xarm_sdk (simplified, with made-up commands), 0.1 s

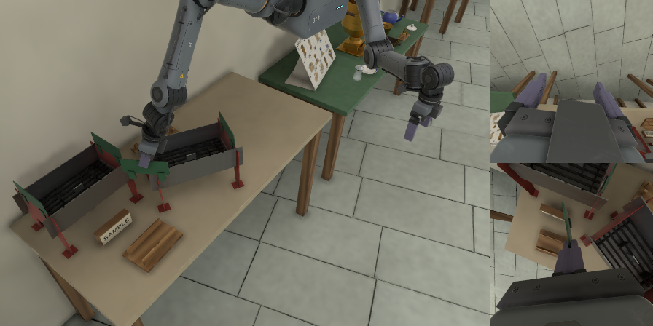R -3 -776 1052, -28 -24 -93, -65 76 0, 3. L 533 -46 1071, 0 0 -100, 0 -100 0, 94. Base. Camera 860 -1175 1937, -51 50 -71, 70 71 -1
right.set_servo_cartesian([-3.0, -776.5, 1051.6, -180.0, -21.7, -139.6])
right.set_gripper_position(25)
left.set_servo_cartesian([532.6, -45.7, 1071.0, -180.0, 0.0, 0.0])
left.set_gripper_position(850)
base.move(0.0, 0.0, 0.0)

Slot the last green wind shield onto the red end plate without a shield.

right.set_servo_cartesian([-20.5, -766.0, 1055.6, -180.0, -21.7, -149.1])
right.set_gripper_position(0)
left.set_servo_cartesian([532.8, -46.4, 1071.1, -180.0, 0.0, 0.0])
